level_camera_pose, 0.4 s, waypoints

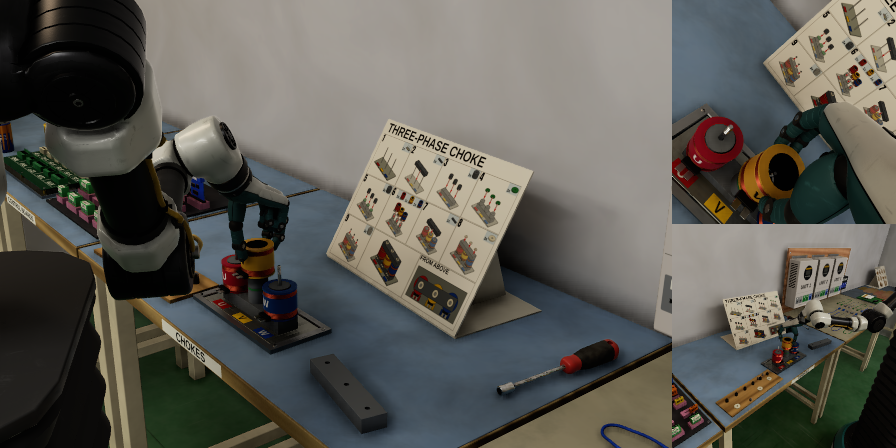R -135 540 1328, 1 100 0, 62 -1 78, 47, tips 15 15 124, 24 77 125, 6 78 125, -10 42 56, -22 42 51. Base. Camera 663, 0 35 94, 100 1 0
R466635582501600500562499578047t500500500i500500500m500500500r500500500l500500500 B500500500

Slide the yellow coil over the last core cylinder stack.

R466636582501600500562499578032t501524495i498488498m500489497
